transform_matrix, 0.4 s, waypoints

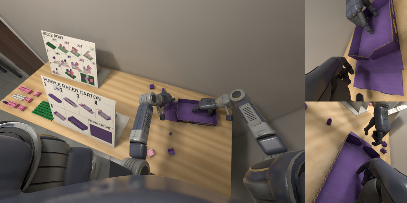R 448 -265 795, 0 0 -100, 19 98 0, 54, tips 15 -1 124, 15 92 125, 6 44 75, -10 40 66, -22 39 59. L 484 -41 804, 22 4 -97, -53 84 -9, 32, tips 16 -15 108, 16 -79 108, 6 -44 75, -10 -40 66, -22 -39 59. Base. Camera 95 7 1479, 51 5 -86, 9 -100 0
right matrix: -0.981 0.195 0.004 0.448 0.195 0.981 0.004 -0.265 -0.004 0.005 -1.000 0.795; gripper: 0.054; thumb: 0.015 -0.001 0.124; index: 0.015 0.092 0.125; middle: 0.006 0.044 0.075; ring: -0.010 0.040 0.066; little: -0.022 0.039 0.059
left matrix: -0.819 -0.530 0.221 0.484 -0.536 0.843 0.036 -0.041 -0.206 -0.090 -0.975 0.804; gripper: 0.032; thumb: 0.016 -0.015 0.108; index: 0.016 -0.079 0.108; middle: 0.006 -0.044 0.075; ring: -0.010 -0.040 0.066; little: -0.022 -0.039 0.059
base: 0.000 0.000 0.000

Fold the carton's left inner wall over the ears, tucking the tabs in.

right matrix: -0.981 0.193 -0.003 0.447 0.193 0.981 -0.002 -0.266 0.003 -0.003 -1.000 0.780; gripper: 0.052; thumb: 0.015 0.002 0.124; index: 0.015 0.093 0.125; ring: -0.010 0.040 0.065; little: -0.021 0.039 0.059
left matrix: -0.820 -0.528 0.220 0.485 -0.534 0.845 0.037 -0.042 -0.205 -0.087 -0.975 0.799; gripper: 0.031; thumb: 0.016 -0.014 0.108; index: 0.015 -0.079 0.108; middle: 0.006 -0.044 0.074; ring: -0.010 -0.041 0.066; little: -0.021 -0.039 0.058
